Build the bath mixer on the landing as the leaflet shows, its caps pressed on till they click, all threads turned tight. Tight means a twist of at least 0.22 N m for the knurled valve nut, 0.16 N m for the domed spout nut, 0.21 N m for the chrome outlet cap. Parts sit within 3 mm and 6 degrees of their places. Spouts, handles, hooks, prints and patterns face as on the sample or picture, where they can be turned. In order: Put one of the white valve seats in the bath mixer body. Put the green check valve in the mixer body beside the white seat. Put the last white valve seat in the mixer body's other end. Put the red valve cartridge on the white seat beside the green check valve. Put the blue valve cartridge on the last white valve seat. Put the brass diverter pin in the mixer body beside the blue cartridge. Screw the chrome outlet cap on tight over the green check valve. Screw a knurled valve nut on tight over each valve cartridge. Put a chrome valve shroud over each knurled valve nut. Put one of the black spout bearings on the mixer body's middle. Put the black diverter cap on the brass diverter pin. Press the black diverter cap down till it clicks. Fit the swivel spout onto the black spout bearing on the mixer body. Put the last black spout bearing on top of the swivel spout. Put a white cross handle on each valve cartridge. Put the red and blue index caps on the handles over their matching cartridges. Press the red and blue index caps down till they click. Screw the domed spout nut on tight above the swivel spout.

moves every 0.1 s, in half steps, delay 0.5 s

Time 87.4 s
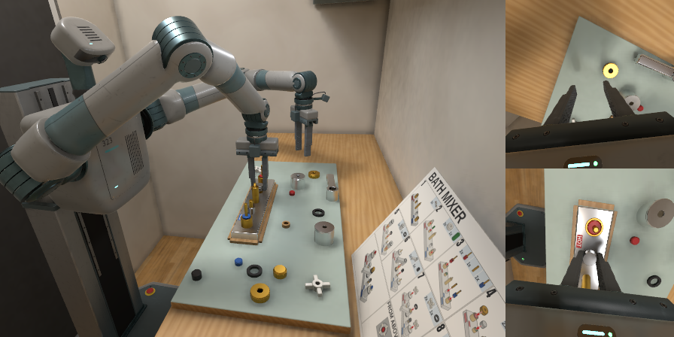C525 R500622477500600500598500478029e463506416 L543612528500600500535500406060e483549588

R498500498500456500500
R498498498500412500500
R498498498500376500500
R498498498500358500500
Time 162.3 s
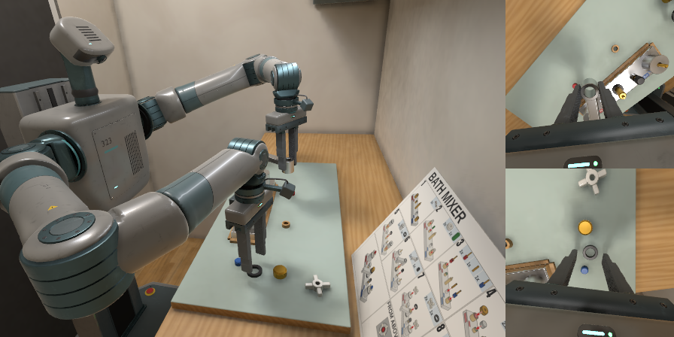C525 R495624392500600500451500413056e445558323 L519597466501600499431500428037e501534549

L480526498
hold
hold
hold
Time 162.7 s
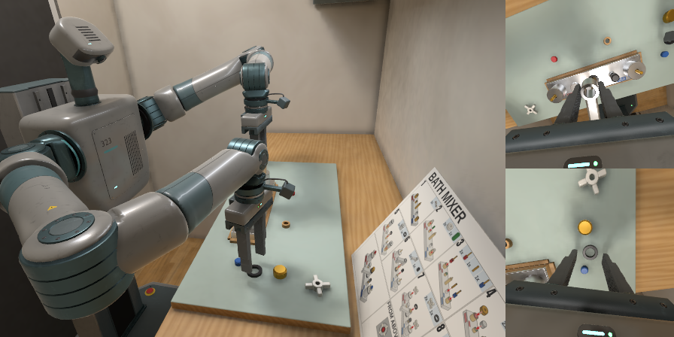C525 R495624392500600500451500413056e445559323 L501596463501600500464500407037e499527548

hold
hold
L500510500500502502500
L500522500500506502500e506514495
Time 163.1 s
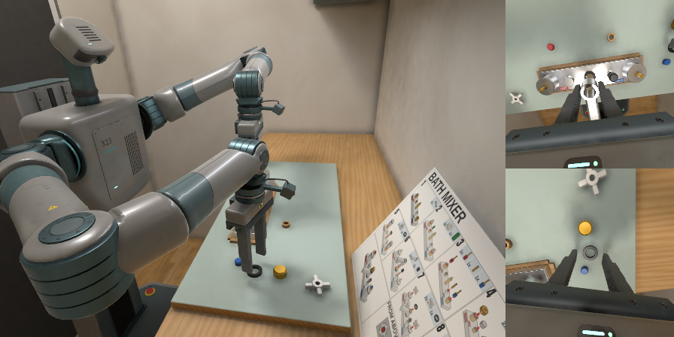C525 R495624392500600500451500413056e445559323 L496601462500600500479500402037e500528546

L500532500e508518495
L498536500
L498536500
L498540500
L498548500
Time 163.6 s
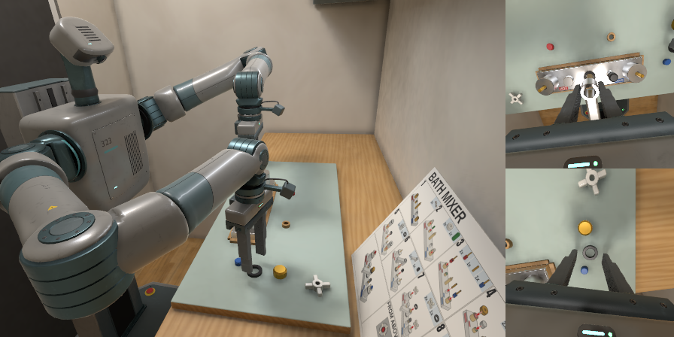C525 R495624392500600500451500413056e445559323 L496602462500600500479500402037e500528546

L498558500
L496566500
L498568500
L498560500
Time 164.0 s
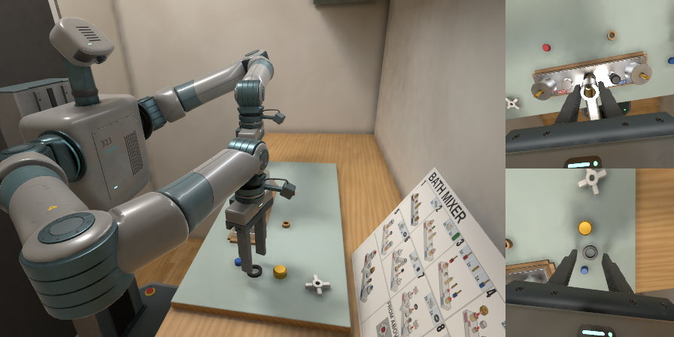C525 R495624392500600500451500413056e445559323 L496607462500600500477500403037e501531546

L496550500
L496536500
hold
hold
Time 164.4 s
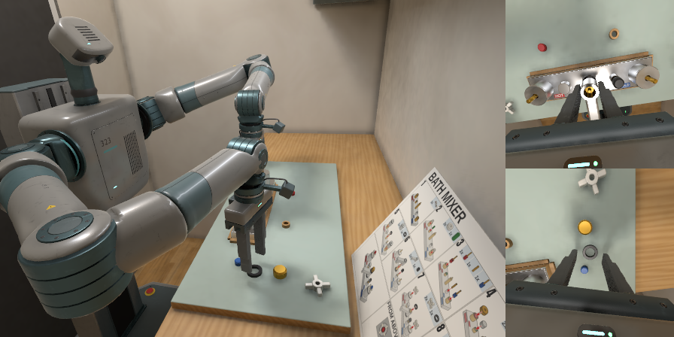C525 R495624392500600500451500413056e445559323 L496614462500600500477500403037e502535545

hold
hold
hold
R498508500 L498508500
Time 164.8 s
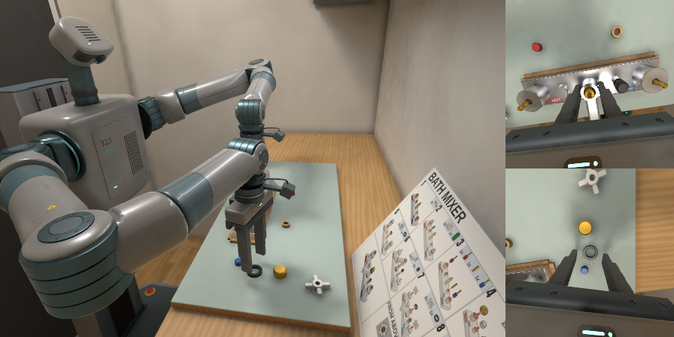C525 R495624392500600500451500413056e445559323 L496619462500600500477500403037e503538545

R498518500 L498500500
R498530498 L498498500
R498536498 L498498500500500502510
R498534500 L496498500500500502509
R498528500 L496496500
R498516500 L496486502500500500500e498490500
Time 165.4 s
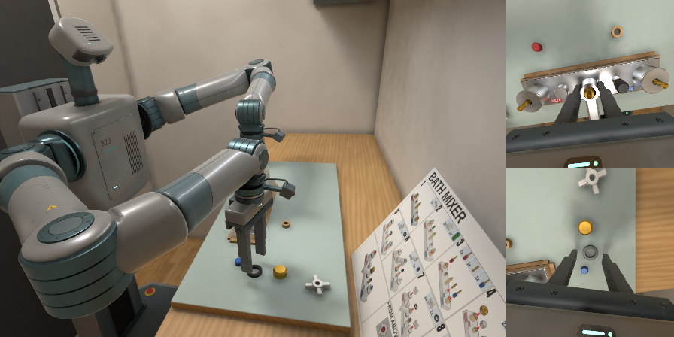C525 R495625392500600500451500413056e445559323 L496620462500600500477500403037e504539545

R498508500500500500478 L498472502e494480503
L498444502
R498498500 L498418504500498500500
R498488500 L500398516500492500500
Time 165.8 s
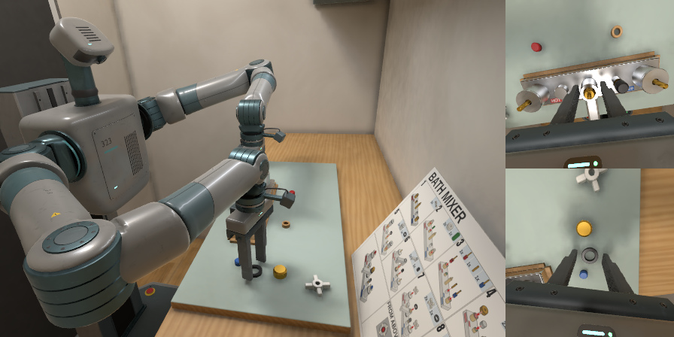C525 R495630392500600500451500413056e445562323 L496620461500600500477500403046e503539545

R498472502 L500396536500486500527
R499442506500500500496 L501422574500480500500
R498416518 L503456608500476500500e456490607
R499402548 L503484632500474500500e448508628
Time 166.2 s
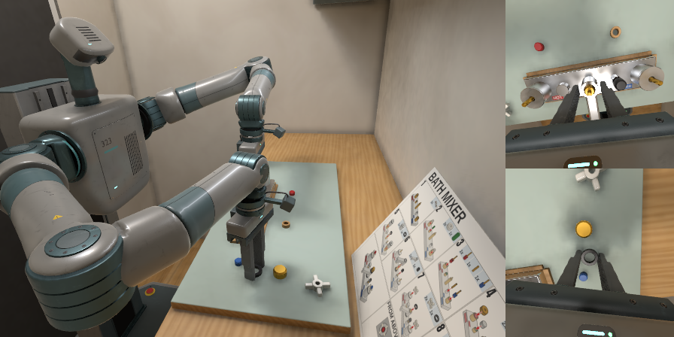C525 R495632392500600500451500413036e445563323 L496615462500600500477500403046e503536545

R500400580 L504498642500472500500e441520636
R501406606 L505502646500472500500e433530635
R500412619 L504506646500472500500e427538632
R499420627 L502514644500472500500e422546626
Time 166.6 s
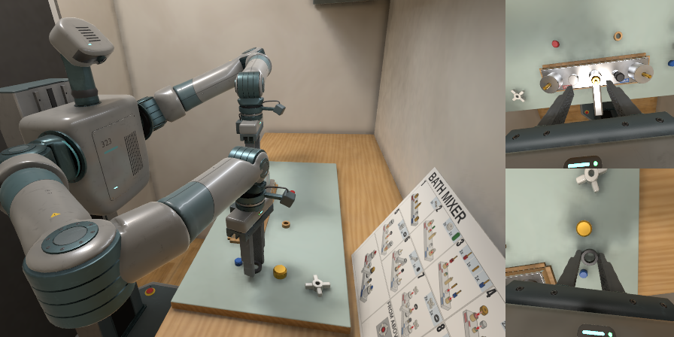C525 R495627392500600500451500413036e445561323 L496601468500600500484500401073e499529551

R499426631 L502524642502474500500e420552621
R500438637 L502538639502474500500e419560611
R500452641 L501552633502474502500e418564603
R500464645 L503564628502472502500
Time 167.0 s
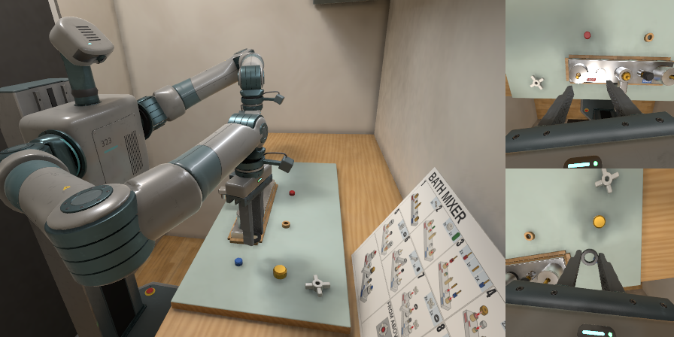C525 R495612403500600500451500413036e451553329 L497600489500600499499499400073e490530571

R501472647e555470627 L502572620502472500500
R501476647e549472630 L500576599502474500500
R500482645 L497578573502478500500
R498500625 L498566542502484500500
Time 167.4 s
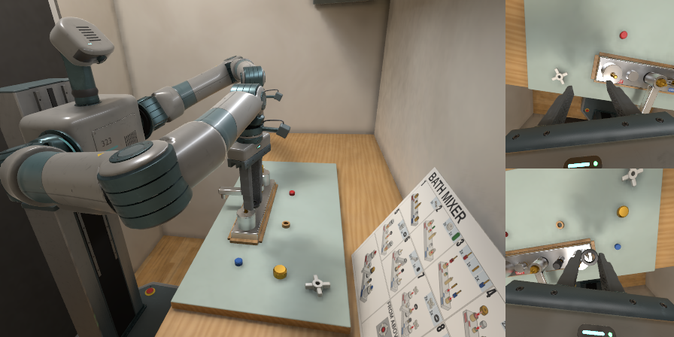C525 R495601423500600500451500413036e461544344 L498604511500600499513499401073e477538591

R498518599 L498550520
R498532560 L499530506
R497534530
R497524512
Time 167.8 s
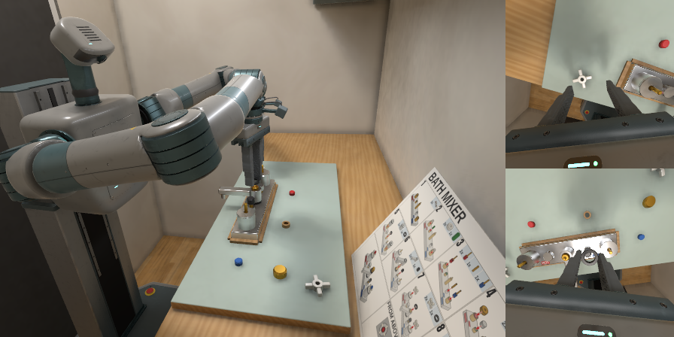C525 R496597446500600499451499413036e470539363 L499615529499600499527500404073e464548605

R498514502
R498504500
hold
hold
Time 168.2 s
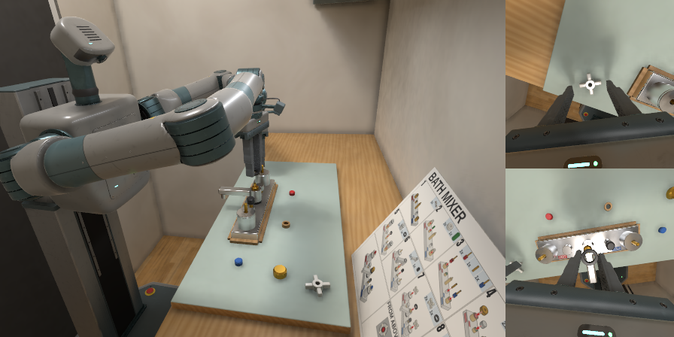C525 R496599461500600500451499413036e475538378 L499623533499600500532500405073e461553608

hold
hold
hold
R498498496 L498496496
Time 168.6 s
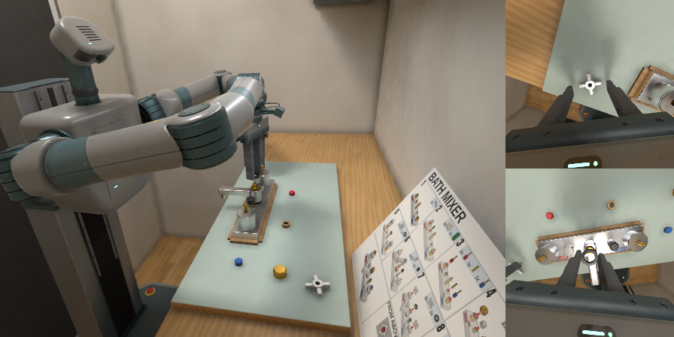C525 R496602462500600500451500413036e475540380 L499624533499600500532500405073e461553608

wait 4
R498508498
R498520496
R498534496
R498542496
R498542498
R498536498
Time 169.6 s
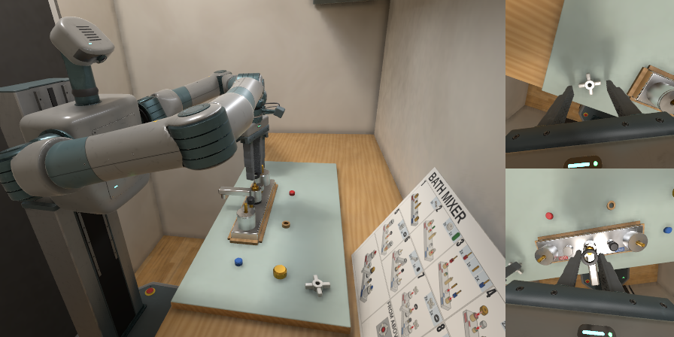C525 R496602462500600500451500413036e475541379 L499624532499600500532500405073e461553608

R498528498
R498522498
hold
hold
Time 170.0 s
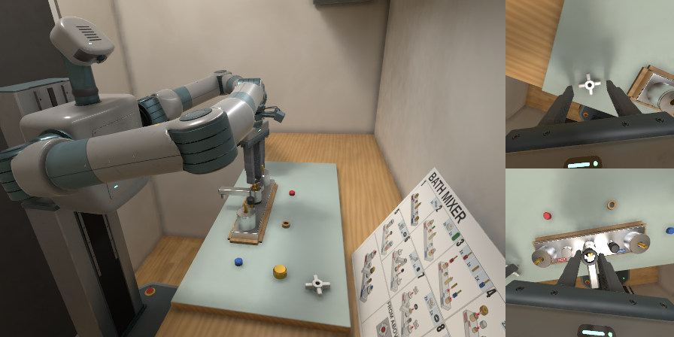C525 R496605461500600500451500413036e476543379 L499624532499600500532500405073e461553608

hold
hold
R496500498500500500510
hold
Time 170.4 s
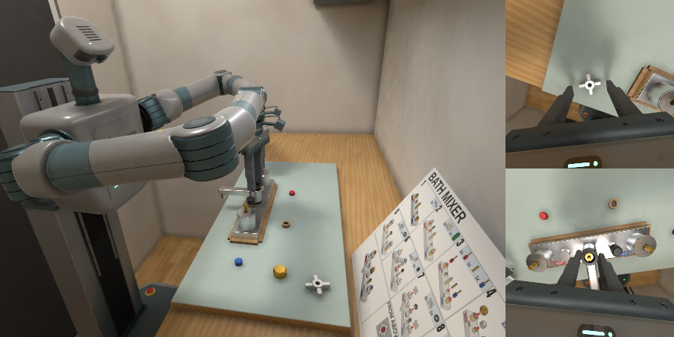C525 R496611461500600500451500413036e476546379 L499624532499600500532500405073e461553608

hold
hold
R498496500
R498484500
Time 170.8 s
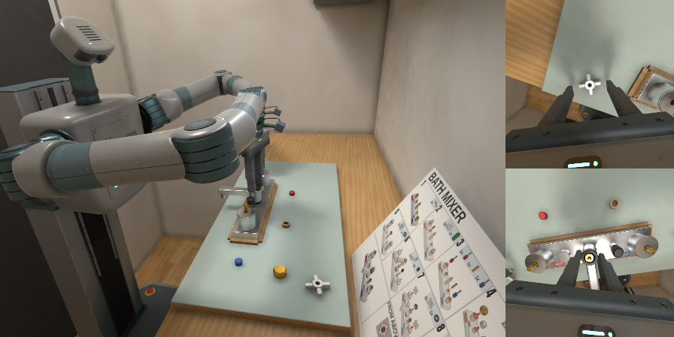C525 R496612461500600500451500413036e476547378 L499624532499600500532500405073e461553608

R500468498
R501440492500496500500
R506420479500490500527
R519436444500484498500
R533466406500480500500
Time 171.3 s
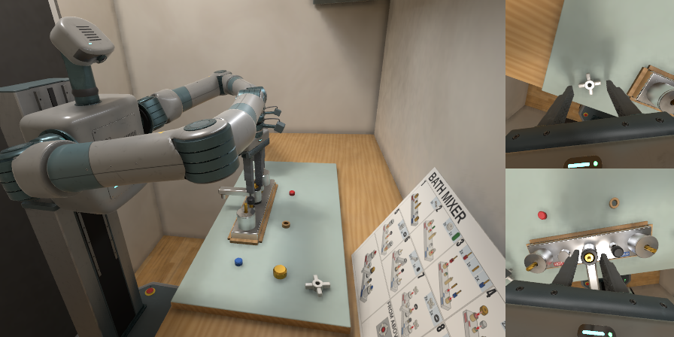C525 R496613461500600500451500413046e476547378 L499624532499600500532500405073e461553608

R544500377500478500500
R550518360500478500500e470524400
R552526358500478500500
R552526356500478500500
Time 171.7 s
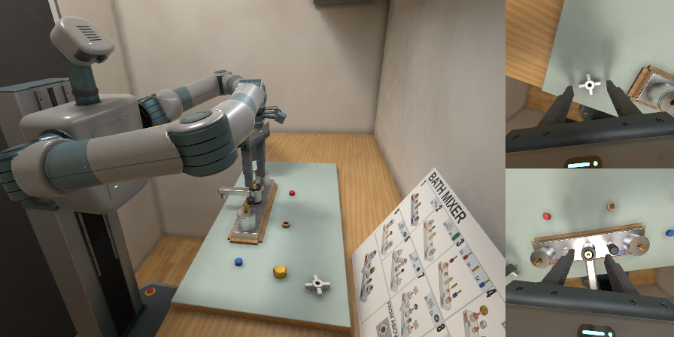C525 R497604460500600500454500411073e476543378 L499624532499600500532500405073e461553608

R552526358500478500500
R554528356498478498500
R554530356498478498500
R554528354498478498500
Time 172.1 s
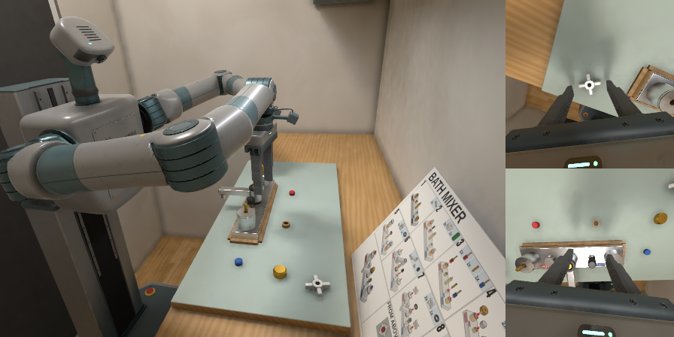C525 R504603442500600500464500407073e472544366 L499624532499600500532500405073e461553608

R552528356500478500500
R552528356500478500500
R554528356500478498500
R552530358498478498500
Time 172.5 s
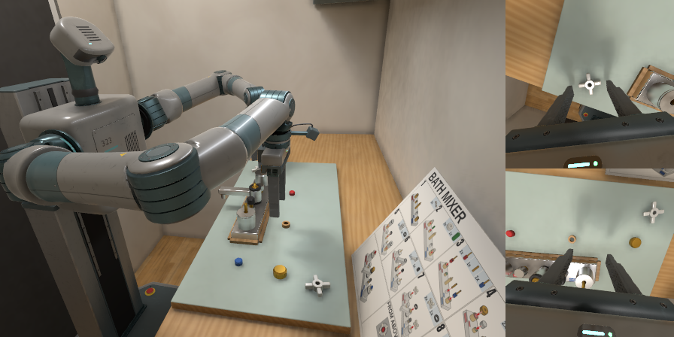C525 R511607424500600501474501404073e466548351 L499624532499600500532500405073e461553608

R544540377498478498500
R534548402498480498500
R522550436498484498500
R511544467
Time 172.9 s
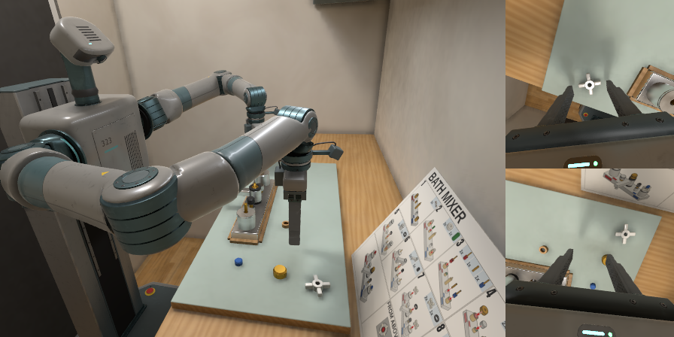C525 R520612402500600501485501401073e461553341 L499624532499600500532500405073e461553608

R503530486
R500514496500498500500
hold
R498500498
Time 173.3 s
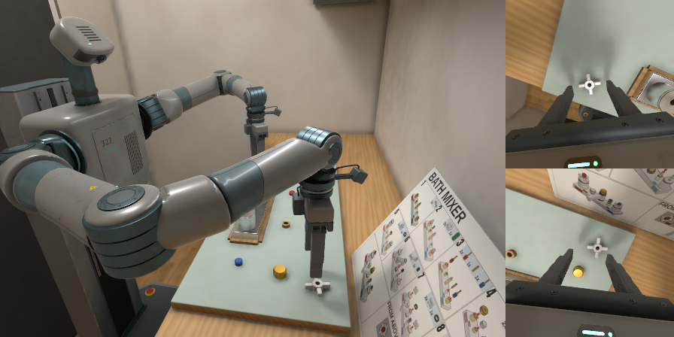C525 R528619381500600500498500400073e457557335 L499624532499600500532500405073e461553608

hold
hold
R500508496 L498506498500498498500
R499518494 L498516498
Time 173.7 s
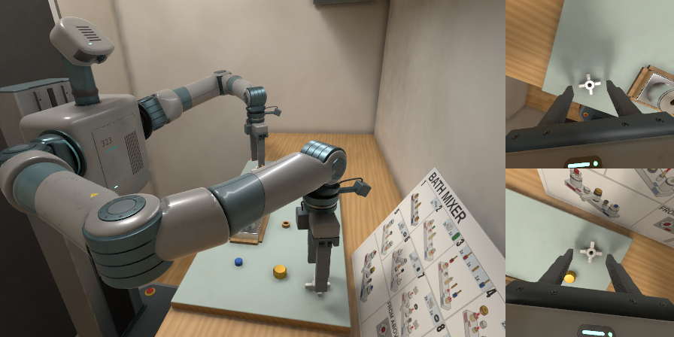C525 R529623378500600500501500400073e456560334 L499624532499600500532500405073e461553608

R501532494 L498530498
R501540494500500498500 L498538500
R500538496e502516502 L498536500
R498528498 L498528498
R498516498 L498516498
hold
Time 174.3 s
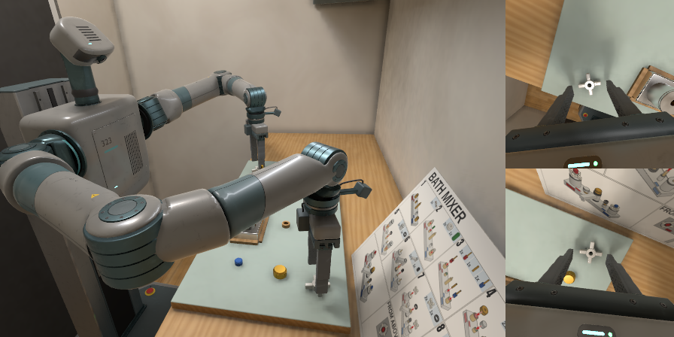C525 R529624378500600500501500400073e456561334 L499624532500600500533500405073e461554608

R498502498
hold
R498500498500500500474 L498498500500500500474
hold
